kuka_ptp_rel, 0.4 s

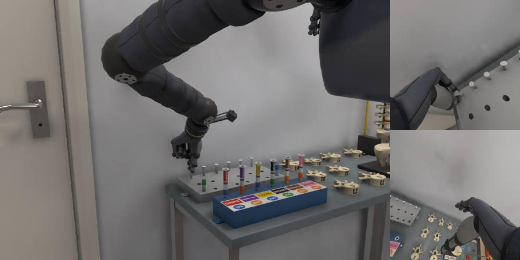R joints 91 50 -63 113 69 -96 57, 530 -205 437, 0 0 -100, 100 0 0, 96, tips 15 -12 123, 21 106 124, 4 106 125, -13 107 122, -28 104 102. L joints 67 32 -101 81 27 -54 88, 630 177 38, 6 1 -100, -98 -17 -6, 0, tips 15 -33 124, 16 -52 126, 6 -44 67, -10 -41 60, -21 -40 54. Torso joints 750. Camera -328 466 367, 93 -30 -21, -31 -95 -2

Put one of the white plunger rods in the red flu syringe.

R: PTP_REL {A1 -0.09, A2 0.00, A3 -0.05, A4 0.01, A5 -0.09, A6 0.08, A7 0.02}
L: PTP_REL {A1 7.30, A2 4.84, A3 1.23, A4 11.96, A5 5.89, A6 -8.13, A7 -2.14}
L: SET_little({little_x -0.4, little_y -1.0, little_z -0.7})
